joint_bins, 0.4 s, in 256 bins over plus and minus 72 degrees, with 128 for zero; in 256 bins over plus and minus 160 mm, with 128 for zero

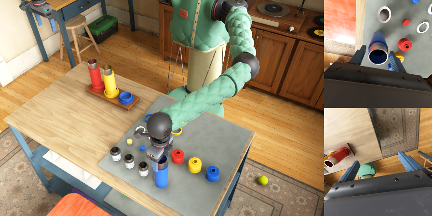R joints 114 61 -101 90 -79 100 -151, 781 -496 328, 0 0 -100, 0 -100 0, 110. L joints 92 35 -89 48 90 -93 -71, 1020 442 167, 0 0 -100, -100 -9 0, 66. Torso joints 564. Base. Camera 1510 827 1080, -56 -43 -71, -60 80 -1

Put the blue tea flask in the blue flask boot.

128 128 128 128 128 128 128 255 128 128 128 128 128 128 128 83 128 128 128 128
